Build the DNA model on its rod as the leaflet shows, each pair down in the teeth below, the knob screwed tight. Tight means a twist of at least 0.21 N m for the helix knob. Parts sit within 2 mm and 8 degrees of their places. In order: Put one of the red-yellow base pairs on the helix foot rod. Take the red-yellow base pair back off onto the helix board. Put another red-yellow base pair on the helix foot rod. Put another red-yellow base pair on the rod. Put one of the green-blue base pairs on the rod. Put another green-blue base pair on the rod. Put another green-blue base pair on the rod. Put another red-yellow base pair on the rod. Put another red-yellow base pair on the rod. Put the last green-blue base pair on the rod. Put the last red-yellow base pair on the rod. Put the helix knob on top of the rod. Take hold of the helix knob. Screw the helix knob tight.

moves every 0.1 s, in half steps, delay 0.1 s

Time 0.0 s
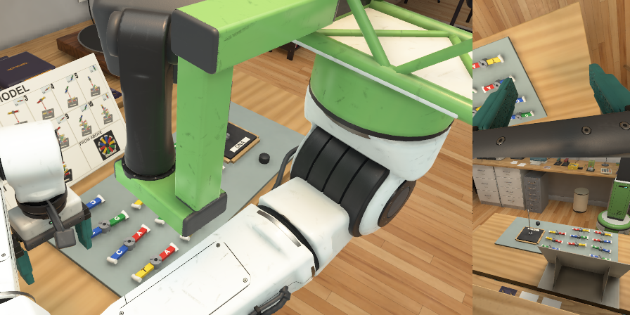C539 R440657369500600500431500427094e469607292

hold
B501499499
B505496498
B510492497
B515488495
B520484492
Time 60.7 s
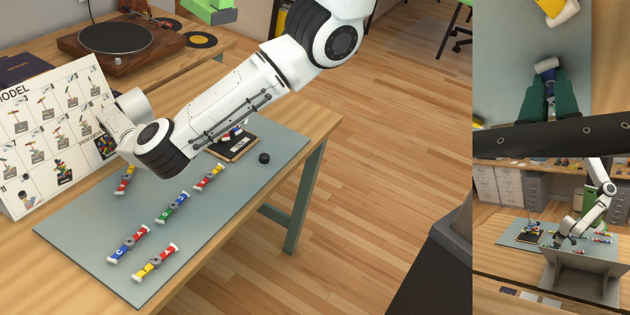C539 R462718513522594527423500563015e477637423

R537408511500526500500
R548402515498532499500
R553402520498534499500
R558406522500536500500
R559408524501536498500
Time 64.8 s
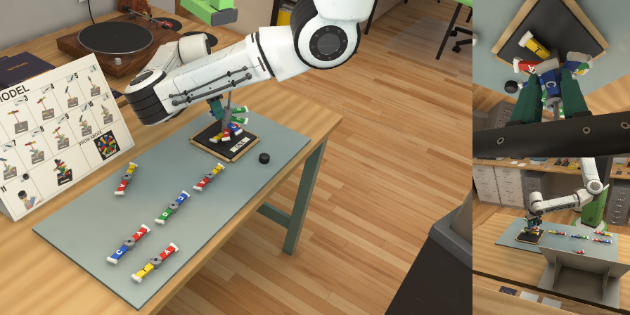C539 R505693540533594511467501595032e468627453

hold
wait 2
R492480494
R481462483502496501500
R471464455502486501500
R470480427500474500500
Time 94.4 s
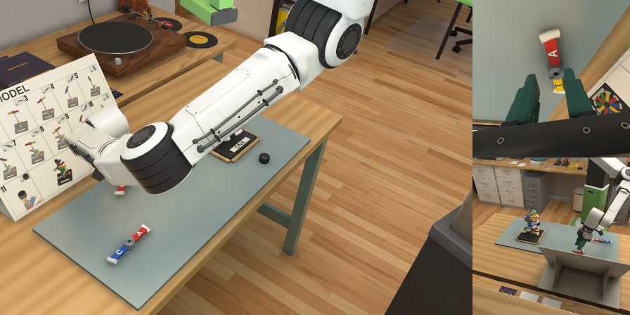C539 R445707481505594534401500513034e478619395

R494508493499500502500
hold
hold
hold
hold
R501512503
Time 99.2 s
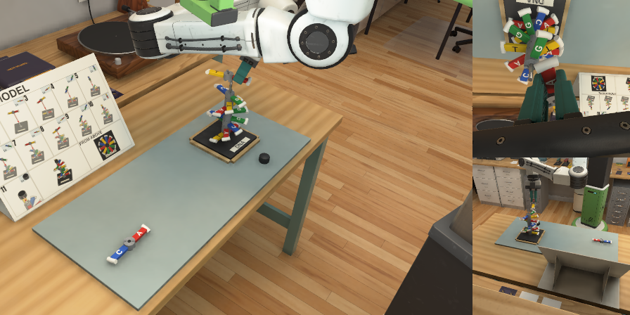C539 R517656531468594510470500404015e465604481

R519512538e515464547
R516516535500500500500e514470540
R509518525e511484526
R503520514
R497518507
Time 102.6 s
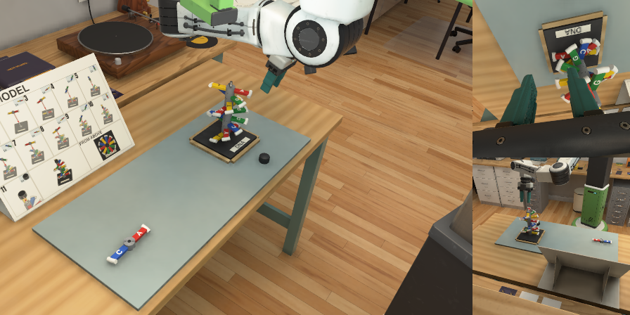C539 R542667541478596516439499421041e478601501

R560512501493538495504
R560518497493538497500
R557524493491538496500e530506527
R550534490491538496500e526508521
R540544486493538497505
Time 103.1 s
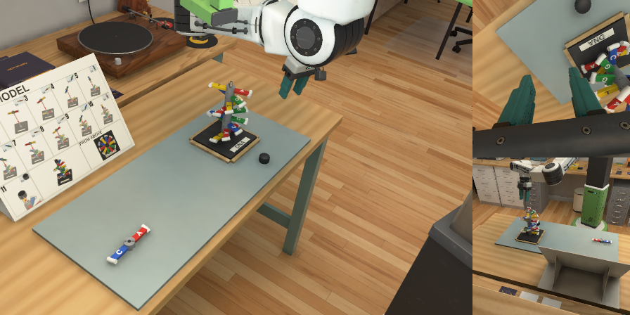C539 R558671540488598515415497447045e485603509

R526554478493538497500
R511560472492538499500
R496562468492538499500
R483560469491538501500e485508483
R472558469491536501500e482502482
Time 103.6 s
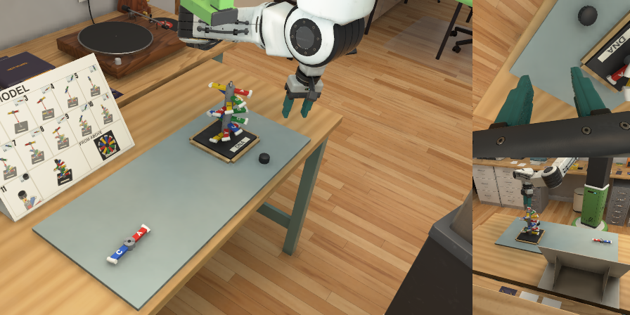C539 R561686534493599511402496479050e488608509

R468558467491538501500e480500481
R461556469490538502500
R457552469490538502500
R454552470492538503500
R452552469492536503500
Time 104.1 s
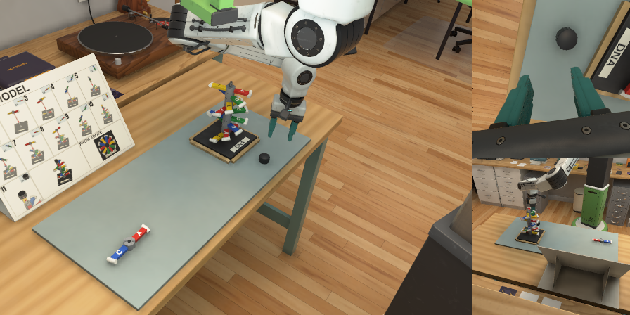C539 R552701526494600505401493514050e483609504

R458548472495526502500
R467540475496514500500
R482524486498506499500e493502491
R493508495
hold
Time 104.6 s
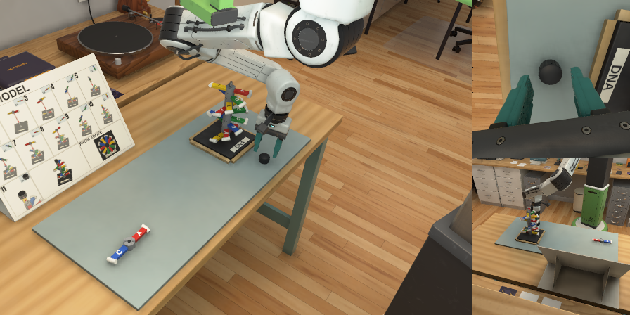C539 R543711520494600502405493531050e479610499

hold
hold
hold
R502498501
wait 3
R500512500
R501526498
R501532498
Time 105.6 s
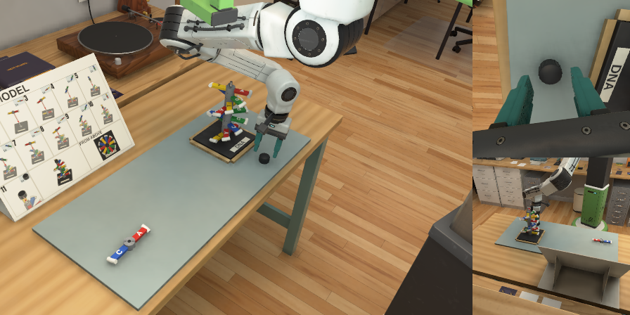C539 R543712520494600502405493531050e479610499

R500530500499500502460
R501520498499500502460
R500510500500500500460
hold
R500500500500500500460
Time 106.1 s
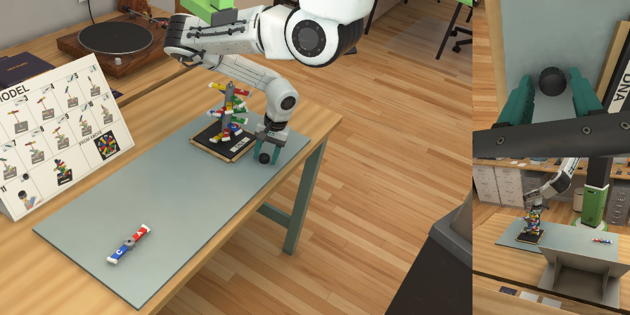C539 R544718520493600502405493531047e481614499

R500498500500500500467
hold
hold
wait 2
R504476500
R510450502500496500500e494472510
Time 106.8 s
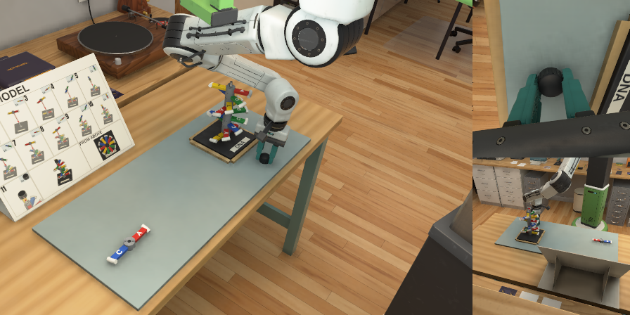C539 R543718520493600502405493531030e481614499

R522428509500484500500e496468516
R535418515499474497500e500474515
R534414516499466497500e500478511
R527416518500462496500e496480505
R518420520500460496500e493480501
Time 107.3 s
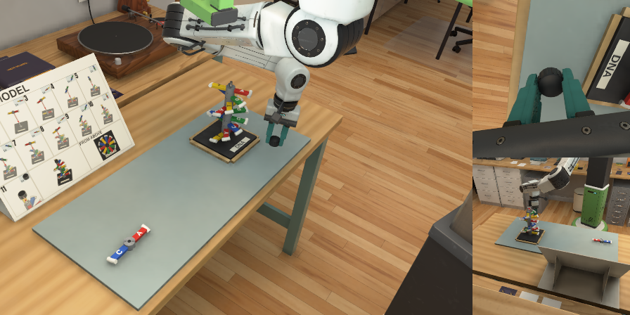C539 R550700523494600501401494515030e480607502

R508420523500462496500e488476497
R496420524500462496500e483472493
R486422524502460496500e478470486
R475426524502460496500e473468480
R467430523502462496500
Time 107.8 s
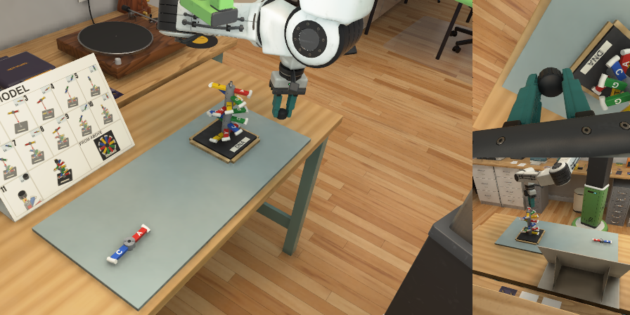C539 R551681528498600499402498483030e476601500

R456438523501462498500
R450444522500462500500
R443450522500462500500
R437454522500462500500
R433460520500460500500e474470463
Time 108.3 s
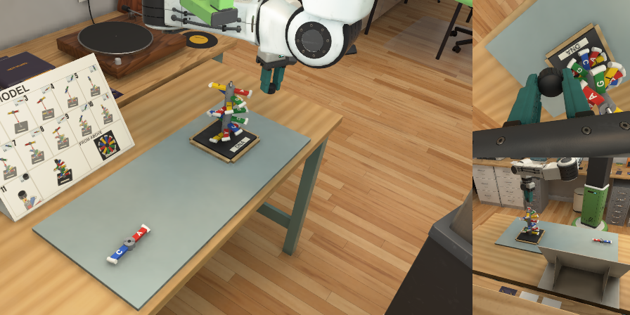C539 R539663535500600500415500447030e469593492

R431464521500460500500
R427468520500462500500
R425472519500464500500
R431480515500474500500
R443488511500486500500
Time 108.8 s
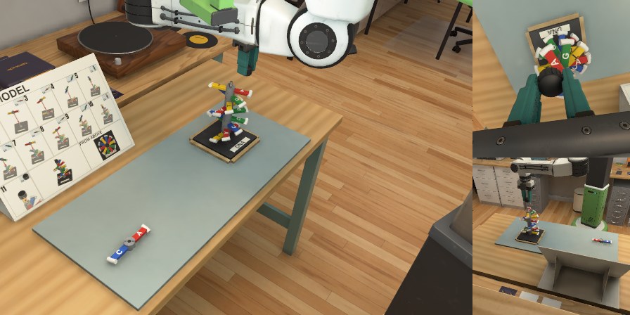C539 R520654540500600500439500421030e462588482

R467496506
hold
R500500500499500502500
hold
hold
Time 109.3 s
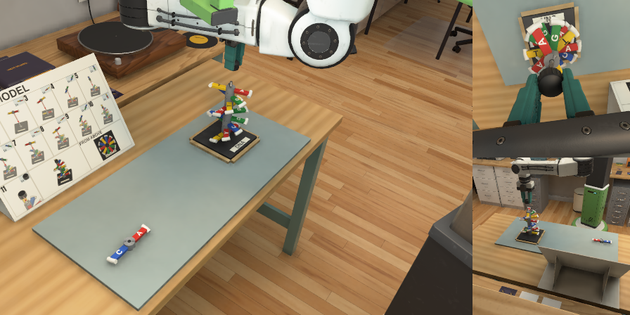C539 R512652542500600500444500417030e460587478

R500518500
R498536499e501516498
R500544500e501518498
R500540500
R500532500
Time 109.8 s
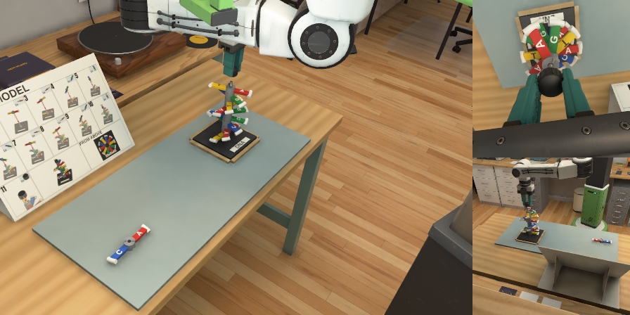C539 R512659542500600500444500417030e461589478

R500524500
R500518500
R500516500
R500510500
R500506500500508500500
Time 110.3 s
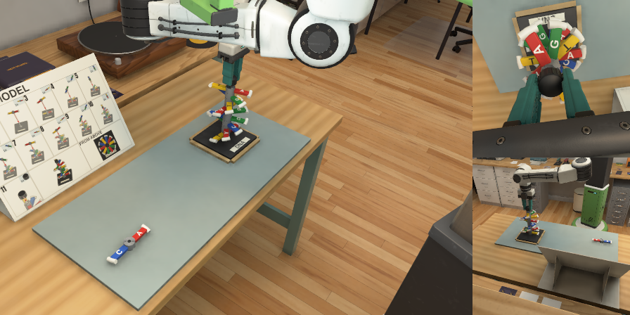C539 R512665542500600499444500417030e461594478

R500504500503544499500
R500504500500586500500e498486504
R502504501500608500500e499476508
R502504501500612500500
R502504501500612500500
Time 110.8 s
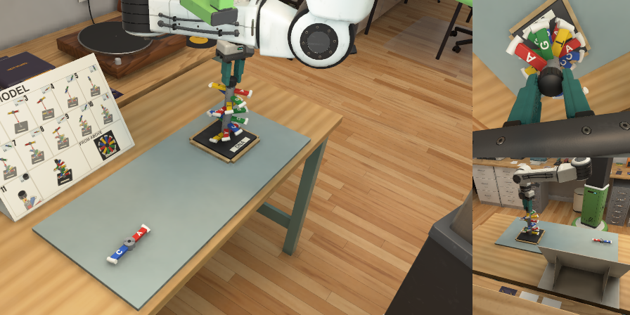C539 R512666542500600500411500454030e461591479

R502504501500612500500e498484504
R500504500500612500500
R502504501500612500500e498480504
R502504501500612500500
R502504501500614500500
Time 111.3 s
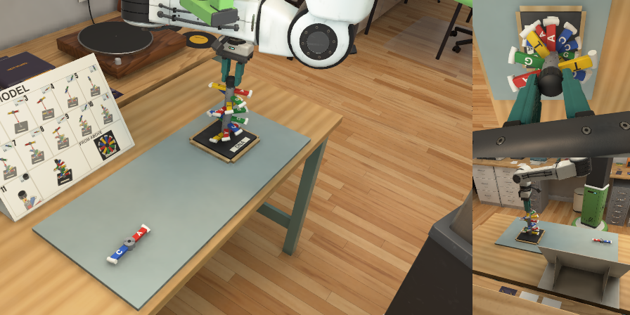C539 R512666542500600500409500542030e461586481

R502504501500614500500e500486504
R503504499500612500500
R503504499500612500500
R503504499500614500500e502492505
R501504498498614499500
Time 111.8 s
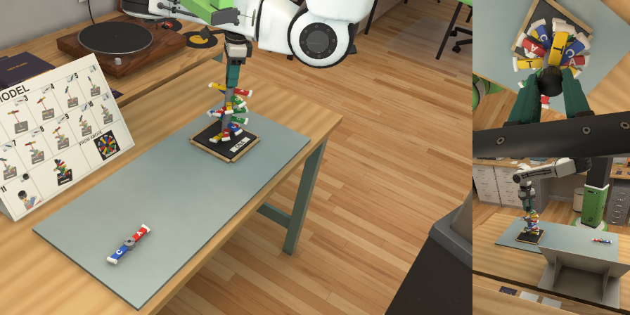C539 R513666542500600500497500600030e461583481

R501504498498612499500e502490505
R501502498500612500500
R501502498500612500500e502486505
R501502498500614500500
R501502498500614500500
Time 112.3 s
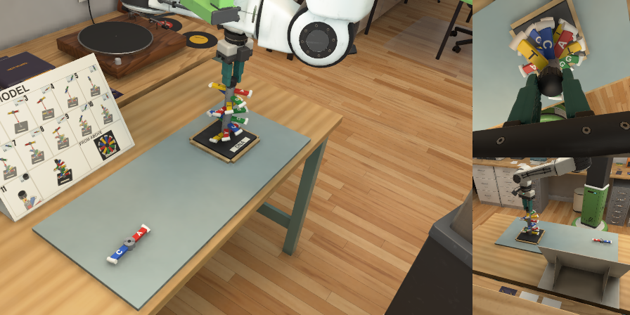C539 R512666542500600500583500556030e462580482

R501502498500612500500e501492503
R500502500500604500500
R501502498500568500500
R501502498500528500500
hold
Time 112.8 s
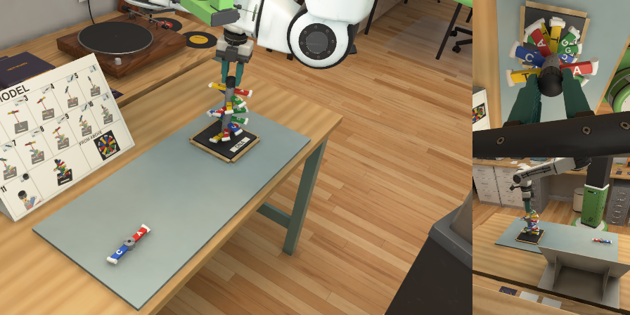C539 R512666542500600501596500471030e462578483

hold
R501502498500500500510
hold
hold
hold
R500500500500492500500
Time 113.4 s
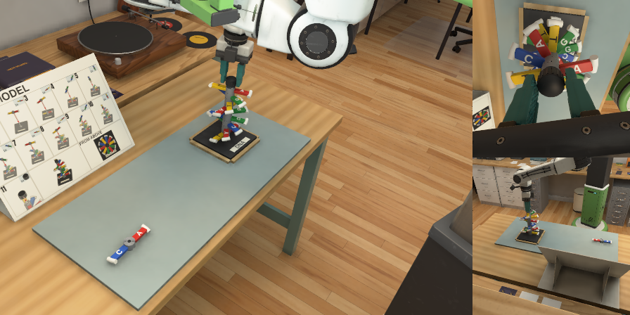C539 R512666542500600501595500469040e462579483

R500500500500454500500e503502503
R500500500500414500500
R500498500500392500500e500502500
R500500500500388500500
R502498501500386500500
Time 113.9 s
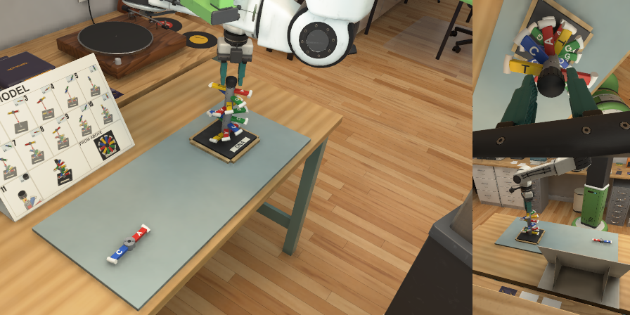C539 R512666542500600500598500520040e462579482

R500498500500386500500e499506497
R500500500500386500500
R500500500500388500500
R500500500500388500500e498512495
R500498500500388500500
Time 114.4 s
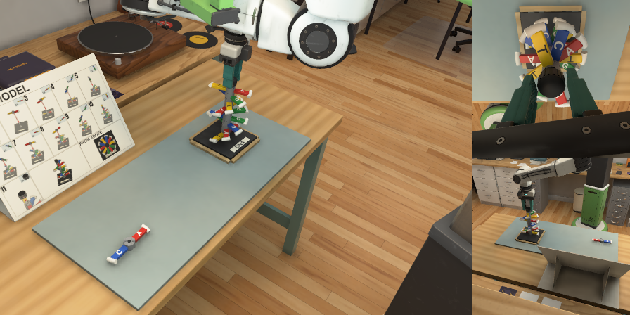C539 R512666542500600500533500594040e461582482

R503500499500386500500e499508497
R501500498500386500500
R500498500500388500500e501512498
R500500500500388500500
R500500500500386500500e501512498
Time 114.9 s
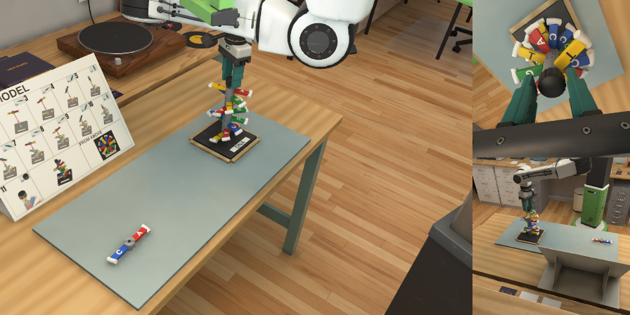C539 R512666542500600500445500583040e461585481

R500500500500386500500
R500498500500386500500e500514496
R500500500500388500500
R502500501500388500500e500516496
R500500500500386500500
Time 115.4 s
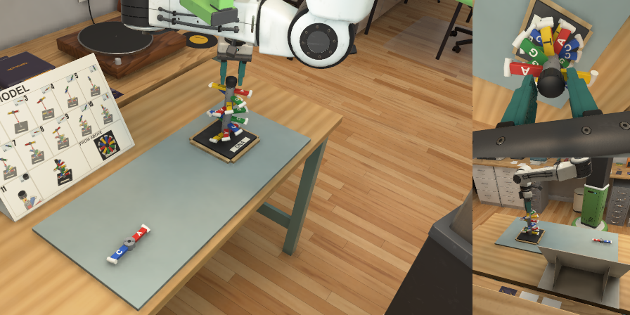C539 R512666542500600500400500496040e461589479

R500498500500386500500e500518494
R500498500500388500500
R502500501500388500500e500520494
R503502499500386500500
R500498500500386500500e502520494
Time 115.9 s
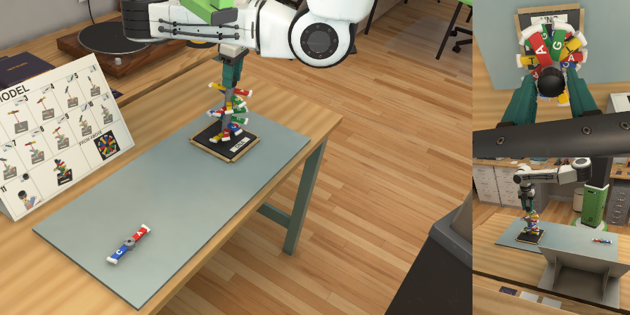C539 R512666542500600500461500408040e462595478

R500498500500394500500
R500500500500434500500
R501500498500474500500
hold
R500500500500500500460
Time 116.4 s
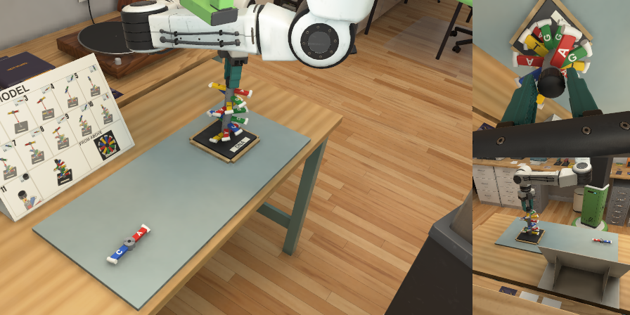C539 R512666542500600500531500405040e462599477

hold
hold
hold
hold
hold
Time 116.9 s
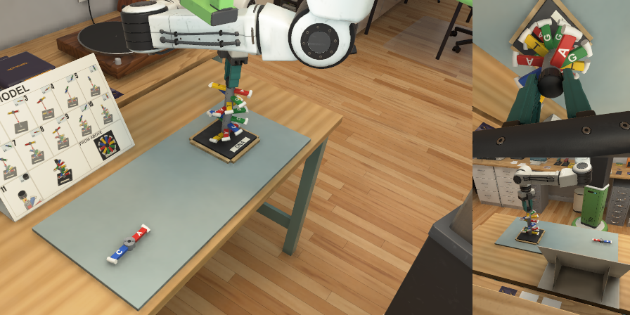C539 R512666542500600500531500405031e462599477

R500498500500508500500
R500498500500546500500e497484503
R500498500500588500500
R500498500500608500500e497474507
R500498500500612500500
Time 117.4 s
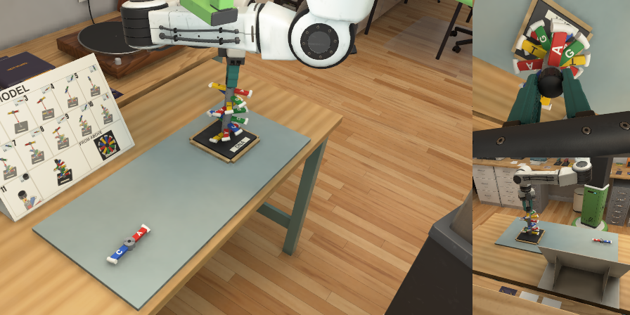C539 R512666542500600500499500400031e462597478

R500498500500614500500e496474505
R500498500500614500500
R500498500500614500500e497478503
R500498500500614500500
R500498500500614500500e500478506
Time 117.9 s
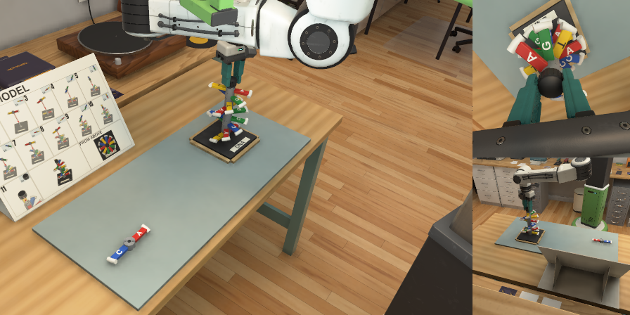C539 R512666542500600500420500440031e461591479

R500498500500614500500
R500498500500614500500e498478504
R500498500500612500500
R500498500498612499500
R500498500498614499500e500486504
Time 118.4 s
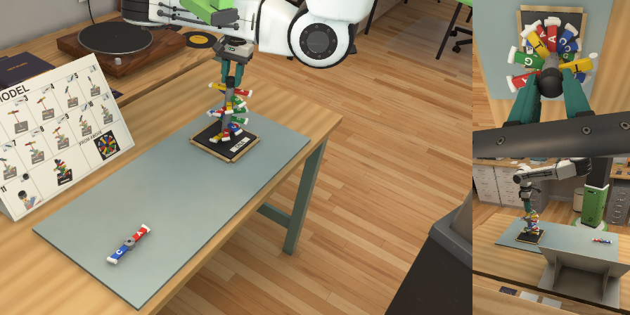C539 R512666542500600500412500547031e461586481

R502498501500614500500
R502498501500614500500e500484504
R500498500498614499500
R500498500498614499500e500482504
R500498500500612500500
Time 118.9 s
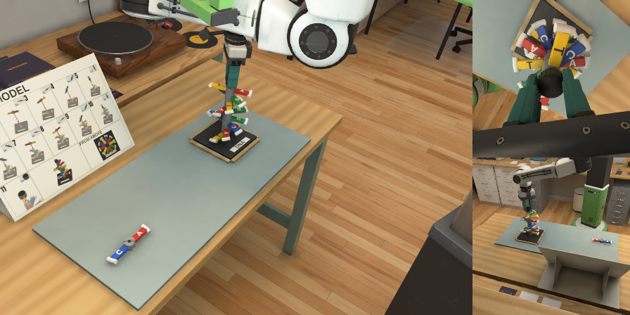C539 R512666542500600500495500600031e461583482

R500498500500614500500
R500496500500614500500e502486505
R500496500500614500500
R500496500500614500500
R500496500500614500500e501488503
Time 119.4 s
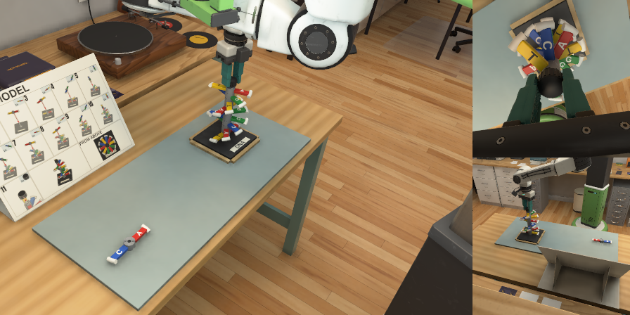C539 R512666542500600500583500556031e462580482

R500496500499612502500
R500496500499606502510
R500496500500572500500
R500496500500532500500
R501498498
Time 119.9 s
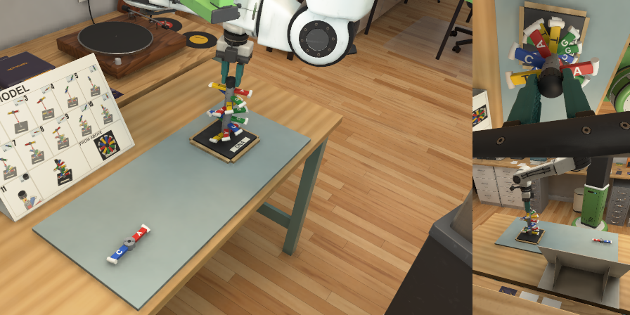C539 R512666542501600500595500468034e462579483

R501500498499502502500
hold
hold
hold
hold
R500500500500458500500e501496503
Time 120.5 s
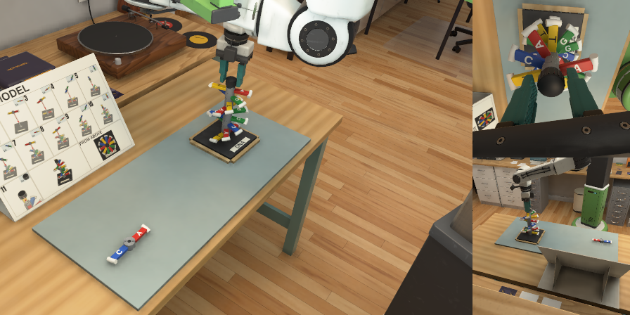C539 R512666542500600500594500465041e462579483

R500500500500414500500
R502498501500394500500
R502498501500394500500e499508497
R500500500500394500500
R501500498502394501500e499504497
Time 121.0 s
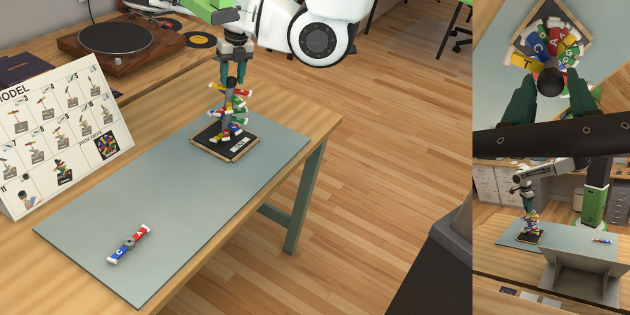C539 R512666542500600500591500541041e462580483

R501500498502394501500
R500498500500394500500e499506497
R498500499500394500500
R500502500500394500500e499506497
R500500500500394500500
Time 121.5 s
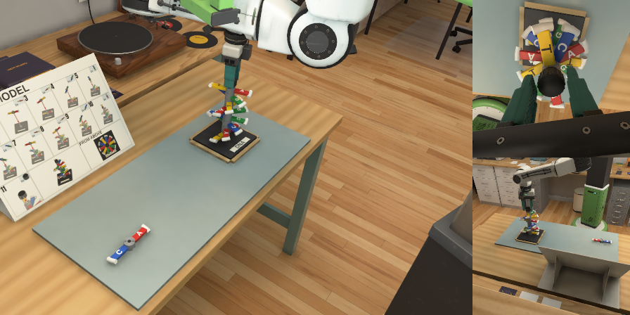C539 R512666542500600500519500598041e461582482

R500498500500396500500
R500500500500396500500e501514498
R502500501500394500500
R500500500500394500500e501512498
R501500498500394500500
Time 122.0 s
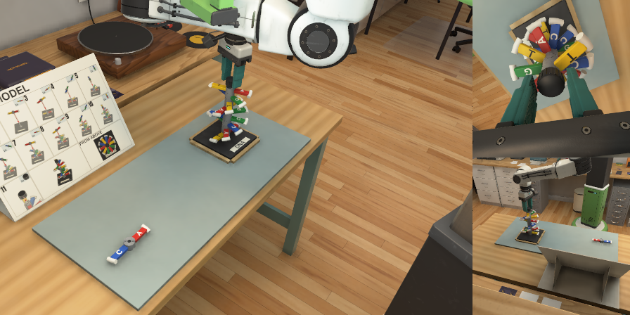C539 R512666542500600500430500572041e461585481

R501498498500394500500e500514496
R500498500500394500500
R500500500500394500500e501512498
R500500500500394500500
R500500500500394500500
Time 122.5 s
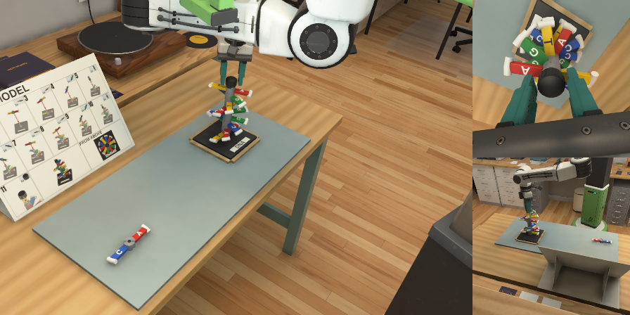C539 R512666542500600500401500484041e461589480

R500500500500394500500e502516496
R502500501500394500500
R500498500500394500500e502516496
R501500498500394500500
R501500498500396500500e502520494
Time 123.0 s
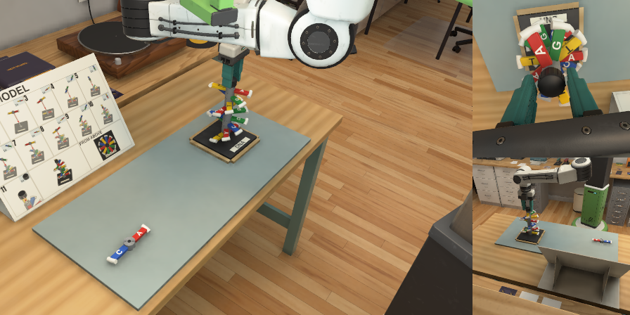C539 R512666542500600500457500410041e462594479

R502500501500396500500
R500500500500402500500e502520494
R501500498500436500500
R500498500
R500498500500496500500
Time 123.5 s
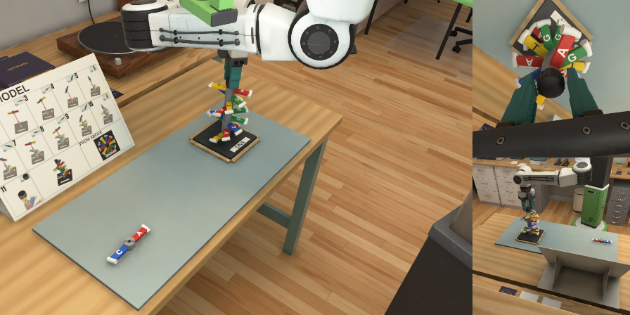C539 R512666542500600500529500404041e462599477

R500500500500500500460
hold
hold
hold
hold
hold
